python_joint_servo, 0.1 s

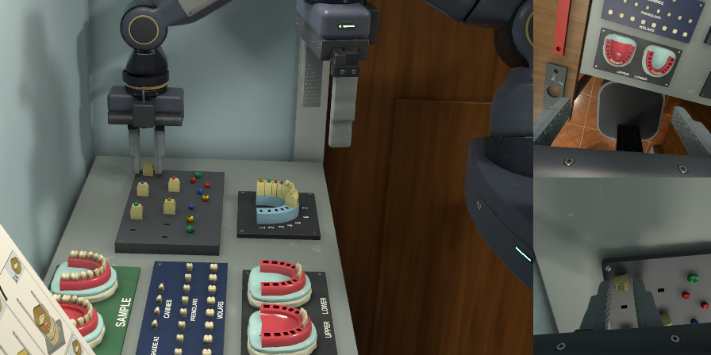R joints 13 58 -5 59 -18 58 94, 607 -351 36, 0 0 -100, -98 18 0, 24. L joints -29 26 -7 90 -16 73 29, 451 95 275, 0 0 -100, 0 -100 0, 110. Torso joints 519. Base. Camera 686 934 580, -19 -90 -40, -98 19 4
right.servo_j([0.224, 1.017, -0.084, 1.035, -0.309, 1.020, 1.636])
right.gripper.move(0.024)
left.servo_j([-0.512, 0.446, -0.124, 1.577, -0.282, 1.273, 0.501])
left.gripper.move(0.110)
torso.move(0.519)
base.move(0.000, 0.000, 0.000)

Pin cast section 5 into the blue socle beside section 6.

right.servo_j([0.229, 1.026, -0.079, 1.030, -0.314, 1.018, 1.638])
right.gripper.move(0.021)
left.servo_j([-0.511, 0.447, -0.124, 1.579, -0.282, 1.269, 0.501])
torso.move(0.520)
